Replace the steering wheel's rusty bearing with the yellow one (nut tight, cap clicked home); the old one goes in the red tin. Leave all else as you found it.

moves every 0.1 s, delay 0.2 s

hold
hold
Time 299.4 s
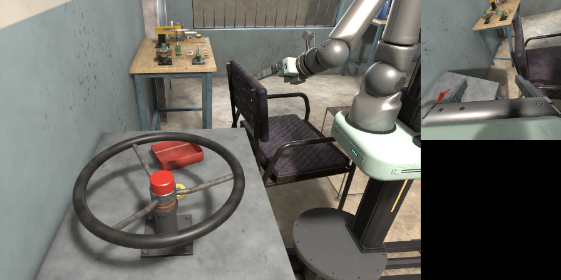C533 R551589481449555566586525545110e635490469

Re496497498
R499500500
R499500499
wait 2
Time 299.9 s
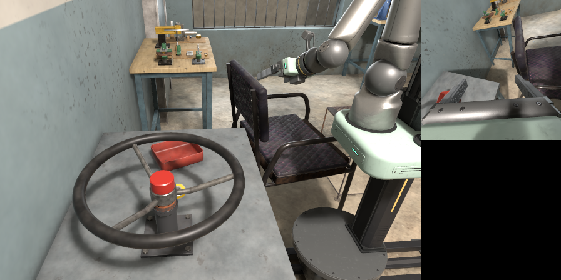C533 R551589481449555566586525545110e634489469

hold
B502500500
B512500500
B528500500
B541500500
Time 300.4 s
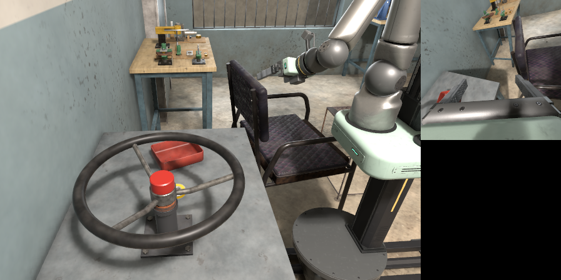C533 R551589481449555566586525545110e634489469

B547500500
B545499500
B534499500
B518500500
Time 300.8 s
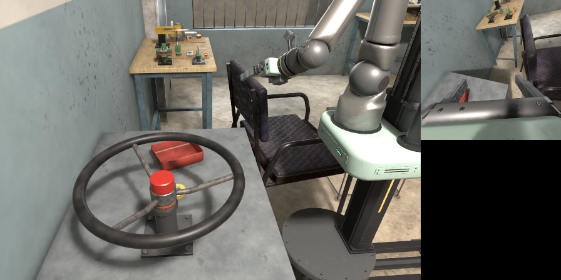C533 R535589480449555566586525545110e618489468

hold
hold
hold
hold
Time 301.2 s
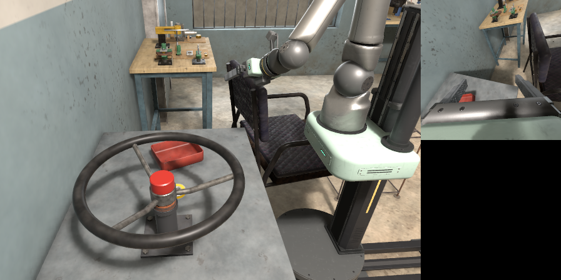C533 R525589479449555566586525545110e608489467

hold
R499500499
R496498493499501501500
R493495485496502503500
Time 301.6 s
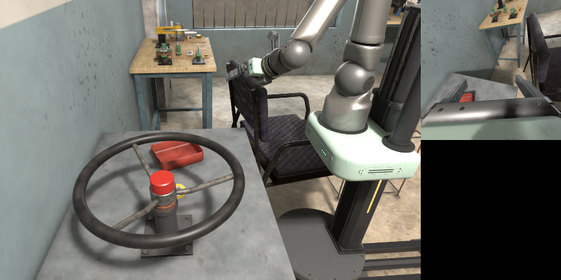C533 R525589479449555566586525545110e609489467

R487494474487508509500
R482493465476515516500
R480494461469520519500
R481495461466524521500
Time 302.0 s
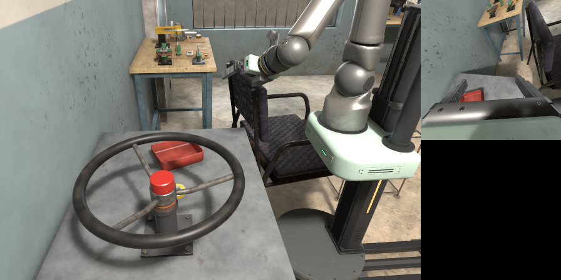C533 R521587470449559563586539532110e607489466

R481496462465526520500
R481496462465527518474
R481496462464529516500
R481497461464530515500
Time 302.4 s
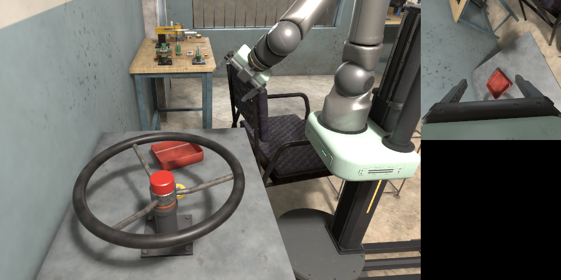C533 R512584453450573547570566473108e605489464

R482496462465531513500
R482497461466531510500
R481497461466532508500
R481497461465533506500
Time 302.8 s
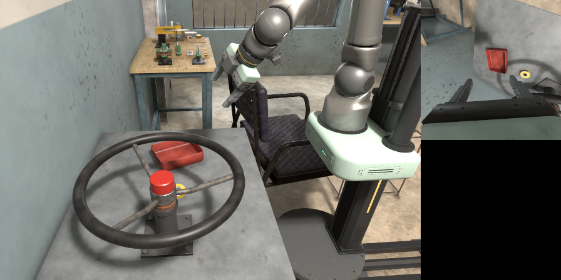C533 R504583436451583528529546416084e601490462

R482497461465534504500
R482498462466535502500
R482498461467535499500
R481498461467535497500
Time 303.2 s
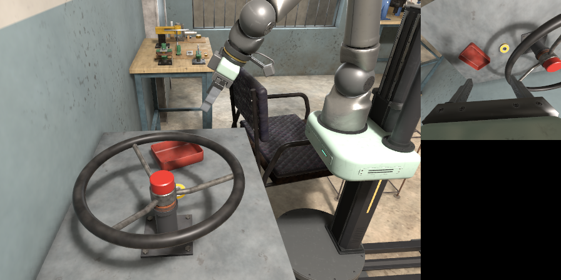C533 R496581418454588507477496403084e594492458

R481498461467535495500
R482498461467535493500
R482499462468534491500
R482500461468534489500
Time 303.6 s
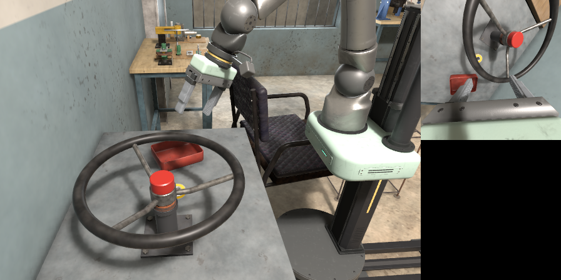C533 R487580401457589486431458442084e586495453

R482501461468534486500
R482502461469533484500
R482504461470532482500
R482507461471530481500
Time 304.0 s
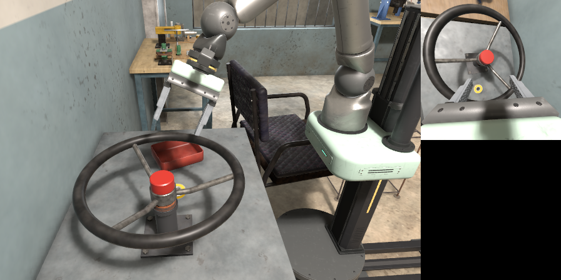C533 R479580383461585465408461508084e576499448

R483513466478523485500
R486519473486514490500
R493519483493506495500
R498515495498502499500
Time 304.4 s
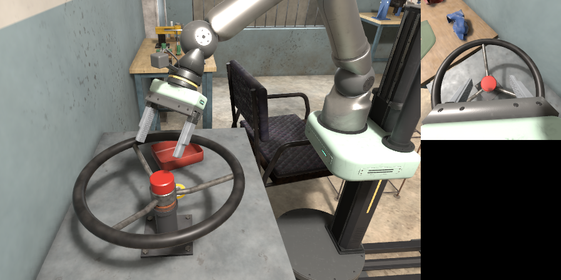C533 R471585367464578449415496553084e566506442

R501508500
hold
hold
hold
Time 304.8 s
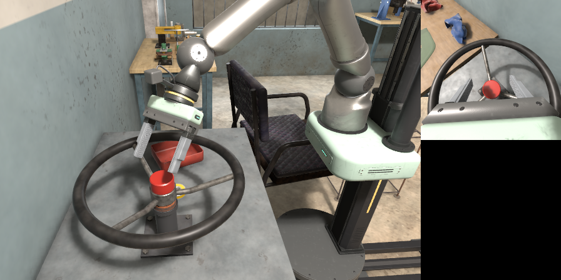C533 R470590364465577447417500556084e562510440

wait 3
R501507501500498500488
R502514502501496500500
R503520503501495500500
R504523502500495500500
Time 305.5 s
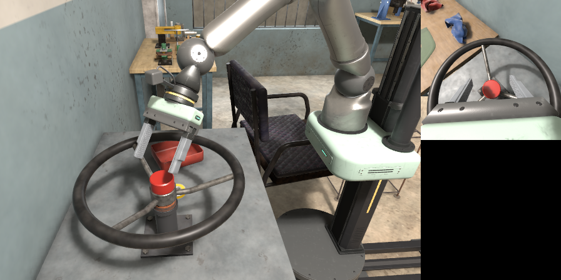C533 R471591365465577447416500555073e561510441

R502521502
R501517500
R501512500
R500509500
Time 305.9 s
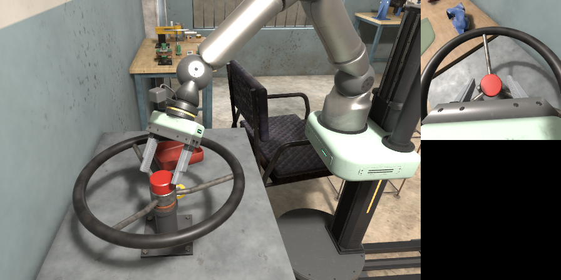C533 R472601366468578445413500550072e557513443

hold
hold
R500500500500500500460
R500500500500500500460
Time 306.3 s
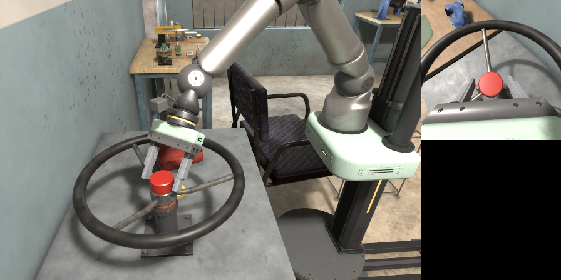C533 R472605366468578445413500550072e555514443

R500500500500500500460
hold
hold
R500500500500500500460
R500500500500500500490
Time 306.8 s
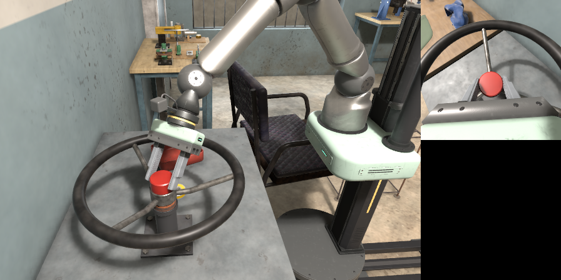C533 R472605366468578445413500550050e555514443

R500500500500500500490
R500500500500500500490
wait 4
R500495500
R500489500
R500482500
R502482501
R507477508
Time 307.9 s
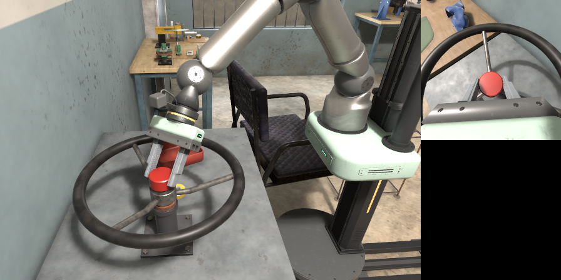C533 R472601366468578445413500550050e556513443

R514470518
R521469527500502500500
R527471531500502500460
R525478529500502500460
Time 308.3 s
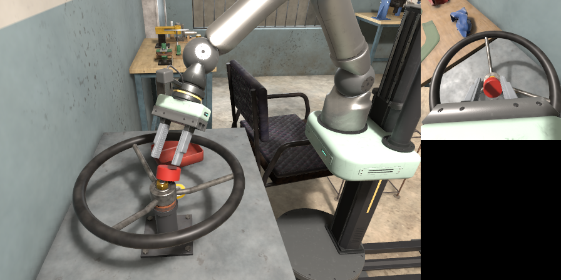C533 R478589373467577446414500551040e566504448

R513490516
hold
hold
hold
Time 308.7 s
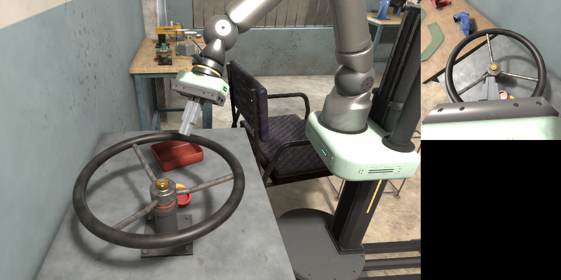C533 R484583380466577446415500553000e575499453

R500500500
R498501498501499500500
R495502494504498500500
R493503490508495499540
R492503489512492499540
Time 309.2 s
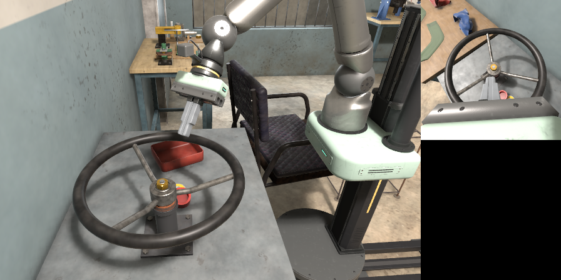C533 R484583380467578447414499552000e574500451

R490504489515490499540
R490504488515489498535
R490503488515489497500
R490503489515488497500
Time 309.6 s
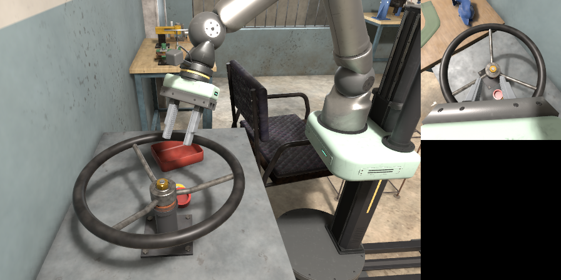C533 R480585375475588459408492539054e567506442

R491504489514488497500
R491506490514488496500
R492508491514488495500
R494512492513487495500
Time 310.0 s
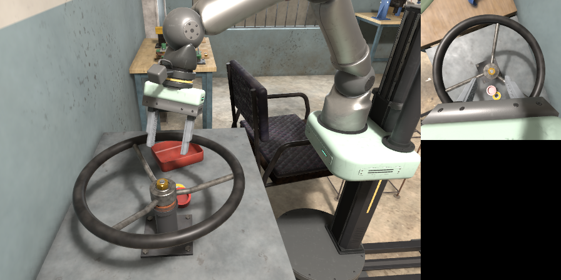C533 R476586370485596476402490520062e558517431

R496515496512488494500
R498518499511489494500
R499519499509491495500
R500517500
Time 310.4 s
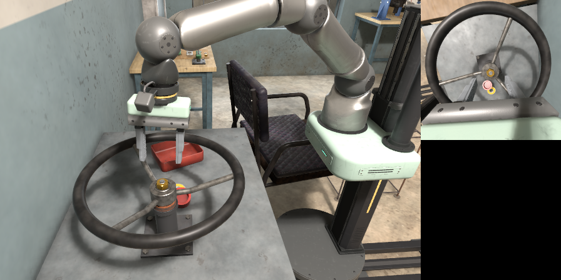C533 R473591368495600492400496501062e550530424

R500513500
hold
R500501499
R500500500
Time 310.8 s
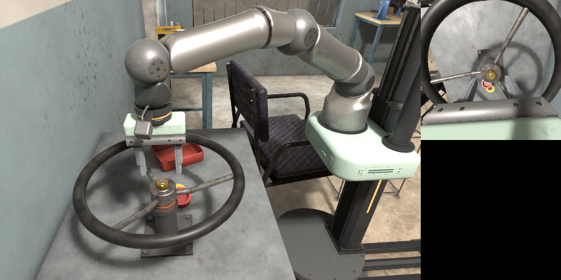C533 R473598368500600500400500493062e547538420

hold
R500503500500500500480
R500511500
R500515500
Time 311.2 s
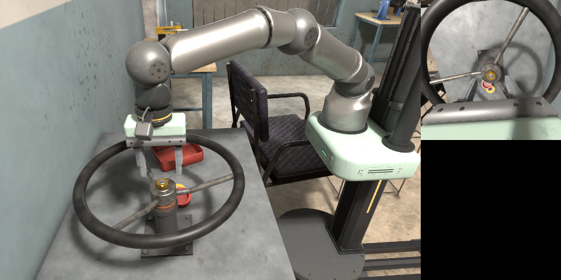C533 R473599367500600500400500493060e547538420

R499513500
R500510500
R500508500
R500505500
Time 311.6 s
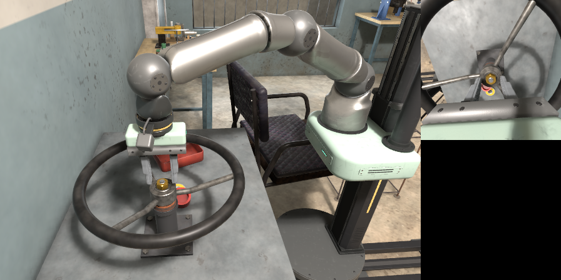C533 R473604367500600500400500493042e547539420

hold
hold
R500500500500500500460
R500500500500500500460
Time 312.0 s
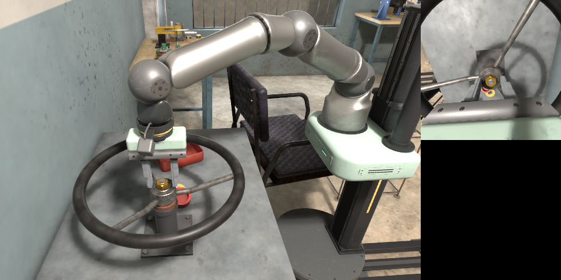C533 R473606367500600500400500493042e546539420

R500500500500500500466
hold
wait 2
R500500500500477500500
R500500500500455500500
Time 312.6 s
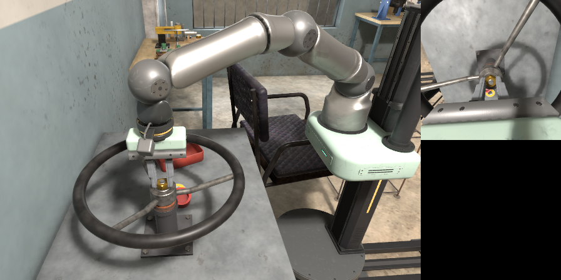C533 R473606367500600500400500493022e546539420

R500500500500448500500
R500500500500447500500
R500500500500448500500
R500500500500448500500
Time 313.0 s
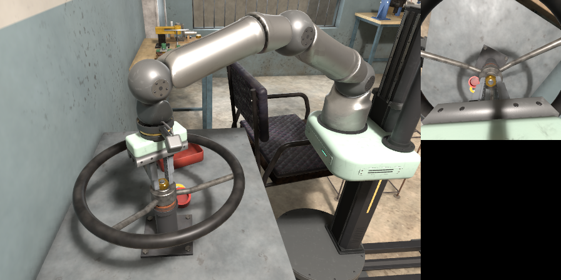C533 R473606367500600500424500435022e545539421

R500500500500448500500
R500500500500448500500
R501500500500448500500
R501500500500447500500
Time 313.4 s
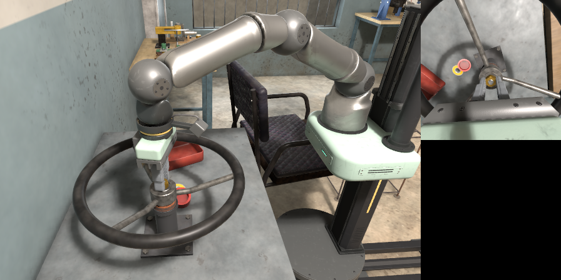C533 R473606367500600500494500400022e544539423

R501500500500447499500
R500500500500448499500
R500500500500448500500
R500500501500448500500
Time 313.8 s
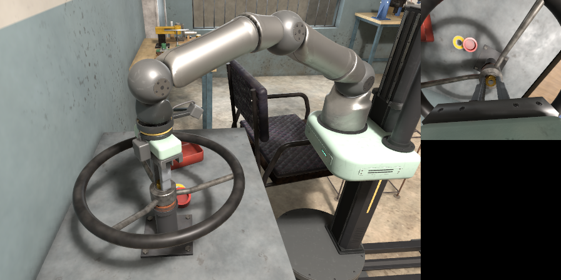C533 R473606367500600500568500426022e542540426

R500500501500448500500
R500500501500448500500
R500500501500448500500e493504506
R500500501500448500500
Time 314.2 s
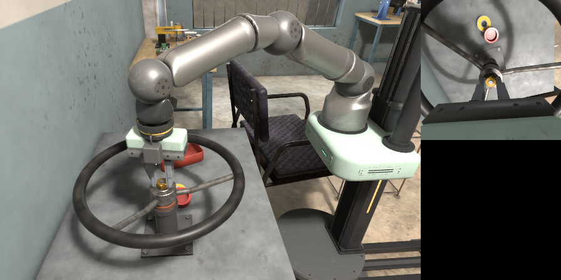C533 R473606367500600500600500507022e540541428

R500500501500448500500
R500500501500448500500
R500500501501448500500
R500500500501448500500
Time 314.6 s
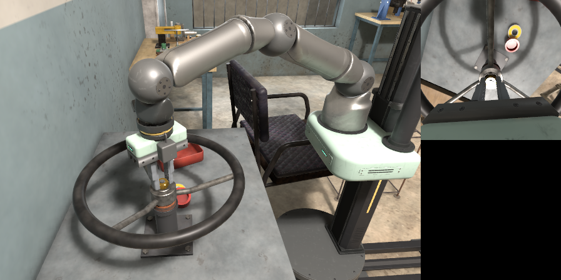C533 R473606367500600500564500577022e537542431

R500500500500448500500
R500500500500451500511
R500500500500470500500
R500500500500490500500
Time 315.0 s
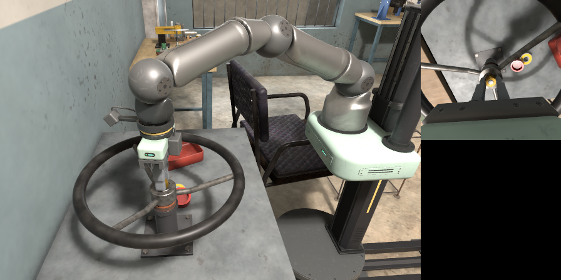C533 R473606367500600500491500600033e536544432

hold
R500500500500504500500
R500500500500523500500
R500500500500542500500
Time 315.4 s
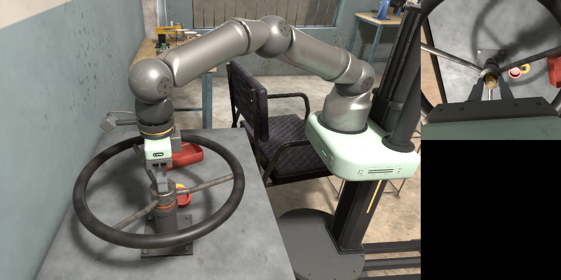C533 R473606368500600500483500599033e536544433

R500500500500550500500
R500500500500552500500
R500500500500553500500e502499497
R500500500500553500500
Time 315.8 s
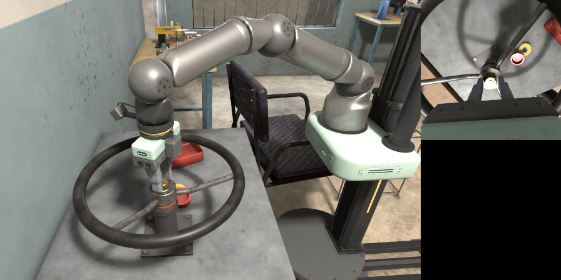C533 R473606368500600500544500590033e537543431

R500500500500552500500
R500499499500552500500
R500500500500552500500
R500500500500553500500
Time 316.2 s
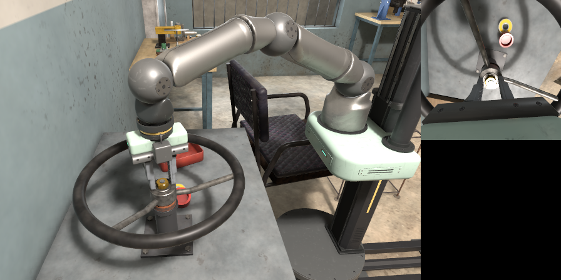C533 R473606367500600500595500530033e538542430

R501500500500552500500
R500500500500552500500
R500500500500552500500
R500500500500552500500
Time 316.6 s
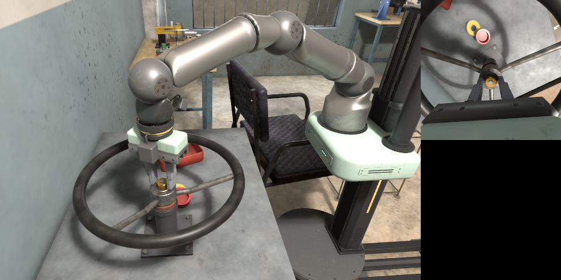C533 R473606368500600500588500452033e541540427

R500500500500552500500
R500500500500553500500
R500500500500553500500
R500500500499552500500
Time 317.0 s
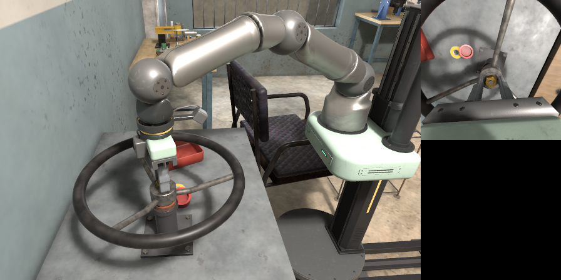C533 R473606367500600500526500403033e543540425

R500500500499552500500e502497498
R500500500500552500500
R500500499500552500500
R500500500500552500500
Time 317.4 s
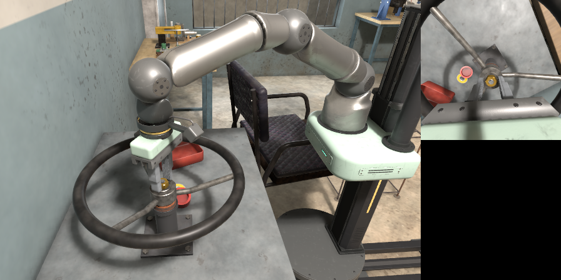C533 R473606368500600499448500414033e544539423

R500500501500552500500
R500500500500553500500
R500500500500553500500
R500500500500548500500
